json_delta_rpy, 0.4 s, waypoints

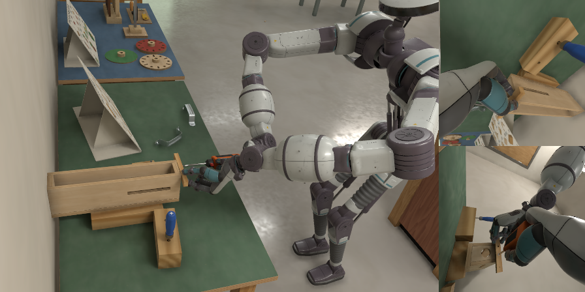R 780 161 966, 100 3 -7, 1 87 49, 36, tips 20 30 152, 30 85 155, 6 87 154. L 909 222 972, 88 -47 -8, 11 2 99, 5, tips 22 -41 153, 24 -76 155, 9 -56 79. Base. Camera 1193 1219 1888, -29 -75 -60, -96 26 13

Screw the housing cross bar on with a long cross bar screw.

{"right": {"position": {"x": 13.0, "y": -3.4, "z": 0.0}, "rotation": {"roll": 0.7, "pitch": 0.1, "yaw": -0.5}, "grip": 0.17, "thumb": {"thumb_x": 5.5, "thumb_y": 37.2, "thumb_z": -12.8}, "index": {"index_x": -0.7, "index_y": -26.2, "index_z": -8.9}, "middle": {"middle_x": 0.4, "middle_y": -12.5, "middle_z": -4.0}}, "left": {"position": {"x": 2.4, "y": 0.0, "z": -1.5}, "rotation": {"roll": -0.2, "pitch": 0.2, "yaw": 0.1}, "grip": 0.00, "thumb": {"thumb_x": 4.9, "thumb_y": -20.1, "thumb_z": -6.7}, "index": {"index_x": 3.1, "index_y": 20.8, "index_z": -6.9}, "middle": {"middle_x": 0.0, "middle_y": -0.1, "middle_z": 0.1}}}
